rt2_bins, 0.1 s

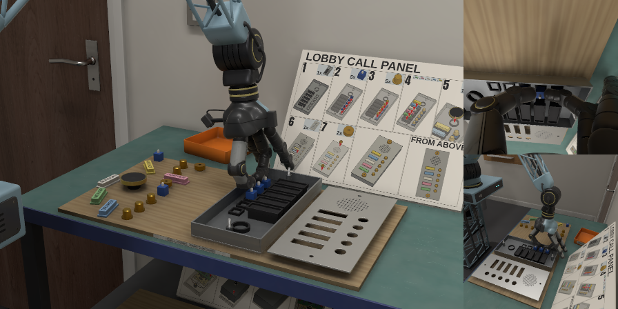R 683 -253 38, -5 -17 -98, 100 -3 -5, 13, tips 0 -20 158, 30 119 162, 0 16 160, -30 118 163. Camera -432 -747 557, 84 41 -35, 44 -90 1

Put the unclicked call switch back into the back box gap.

0 128 128 128 128 128 128 224 128 128 128 128 128 128 128 128 128 128 128 128
